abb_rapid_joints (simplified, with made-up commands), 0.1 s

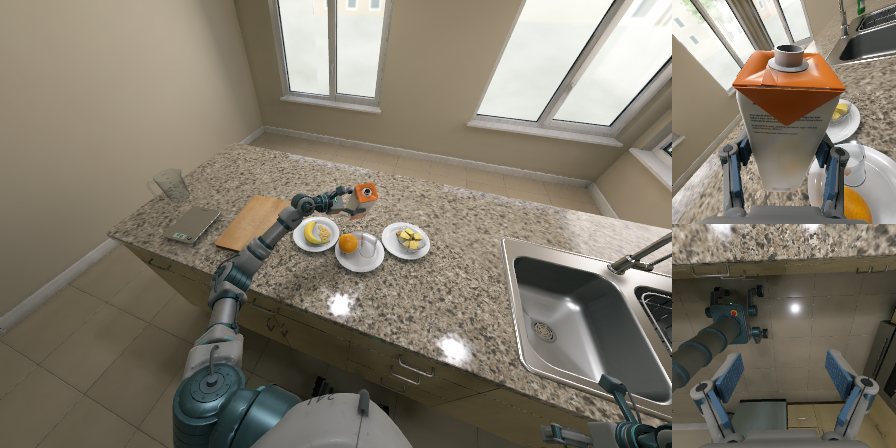R joints 66 116 -53 142 -73 90 -150, 210 -419 192, 0 0 -100, 0 -100 0, 96. L joints 58 39 -39 85 -92 42 -56, 692 162 257, 66 -71 -25, -72 -50 -48, 66. Torso joints 420. Base. Head 20 47. Camera 71 27 809, 64 23 -73, 34 -94 0
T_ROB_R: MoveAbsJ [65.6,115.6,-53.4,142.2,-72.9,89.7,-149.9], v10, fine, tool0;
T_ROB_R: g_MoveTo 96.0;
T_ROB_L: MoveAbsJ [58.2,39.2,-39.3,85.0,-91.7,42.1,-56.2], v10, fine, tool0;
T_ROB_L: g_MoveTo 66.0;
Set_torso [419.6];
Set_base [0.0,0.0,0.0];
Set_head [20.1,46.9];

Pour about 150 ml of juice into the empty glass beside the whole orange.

T_ROB_R: MoveAbsJ [65.7,115.8,-53.5,142.4,-72.8,89.6,-150.1], v10, fine, tool0;
T_ROB_L: MoveAbsJ [57.3,35.6,-40.4,81.4,-93.5,38.4,-63.4], v200, fine, tool0;
T_ROB_L: g_MoveTo 60.0;
Set_base [-0.1,0.1,0.0];
